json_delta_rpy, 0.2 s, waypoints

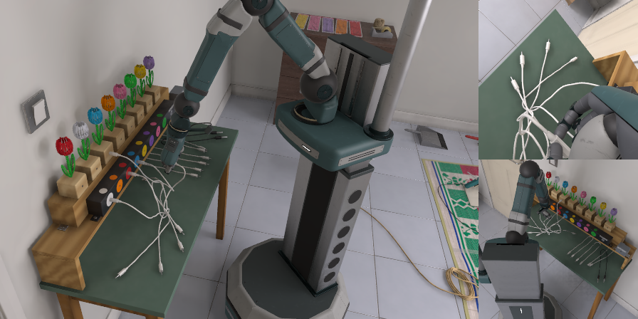R 479 -155 218, -20 -48 -85, 76 48 -44, 1, tips 17 35 106, 20 55 107, 7 45 63. Base. Camera 877 855 1040, -44 -68 -59, -86 50 7

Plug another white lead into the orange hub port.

{"arm": {"position": {"x": 49.9, "y": 33.3, "z": 5.1}, "rotation": {"roll": 0.8, "pitch": 4.9, "yaw": 8.0}, "grip": 0.00, "thumb": {"thumb_x": 1.0, "thumb_y": 7.8, "thumb_z": -3.8}, "index": {"index_x": 1.1, "index_y": -8.8, "index_z": -4.9}, "middle": {"middle_x": 0.0, "middle_y": 0.0, "middle_z": -0.1}}}
